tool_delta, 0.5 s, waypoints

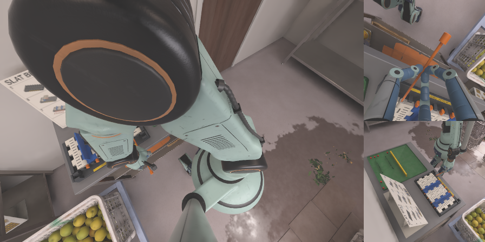R -191 633 53, 1 100 1, -83 1 -56, 2, tips 0 -12 146, 6 5 145, -6 5 145. Base. Head -34 68. Camera 1481, 0 92 38, 100 0 0

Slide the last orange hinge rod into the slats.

R501501508499501500498t500512494i488492492m511492492 B500500500 E501500
